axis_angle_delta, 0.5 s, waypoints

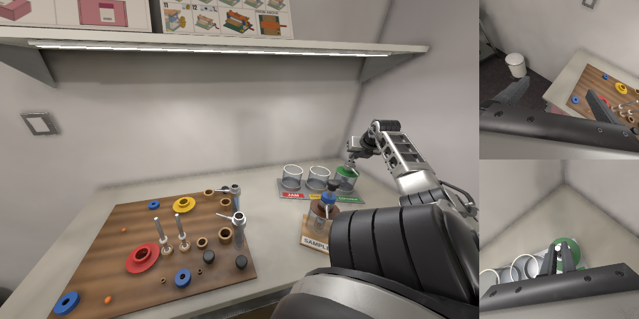R 149 -861 1051, 28 -58 -77, -90 -43 0, 10. L 450 247 1169, 82 -17 -54, -20 -98 1, 110. Base. Head -48 29. Camera 101 -67 1371, 59 -65 -48, -74 -67 0

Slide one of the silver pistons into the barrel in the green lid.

right position: 0.0 0.0 -0.4; rotation: 0.60 -0.80 0.03 0.5; gripper: 2.2
left position: 0.0 0.0 0.0
base: 0.0 0.0 0.0
